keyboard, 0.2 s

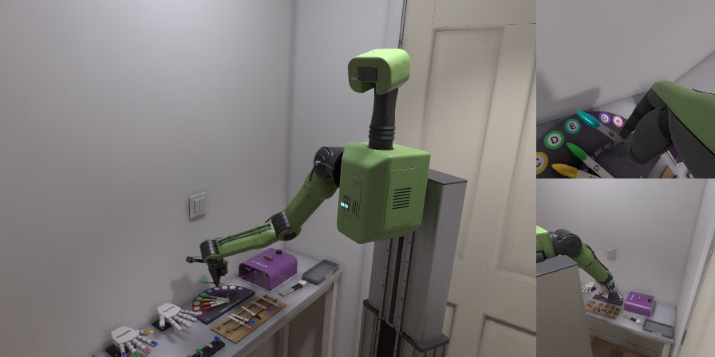R -176 818 1415, 8 100 6, 10 -7 99, 0, tips 15 35 124, 16 57 125, 6 44 72, -10 40 64. Base. Camera 902, 1 26 96, 100 -3 0

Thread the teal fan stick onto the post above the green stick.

> d7 f4 s13 i1 e15 l2 x1
